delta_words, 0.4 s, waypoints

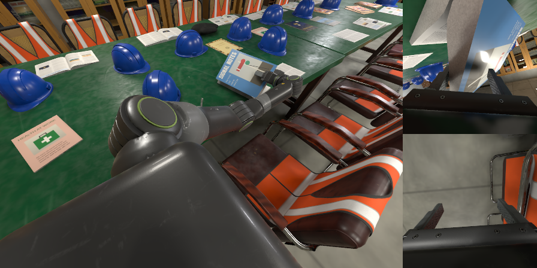R 590 564 -143, 0 100 0, -57 0 82, 110. L 327 427 688, -23 35 91, -90 -44 -6, 73. Camera 550, 0 81 58, 100 0 0

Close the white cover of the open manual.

R right 0 tipaway 0 L right 17 down 7 away 16 tipnear 2 cw 11 tipleft 13 close 1
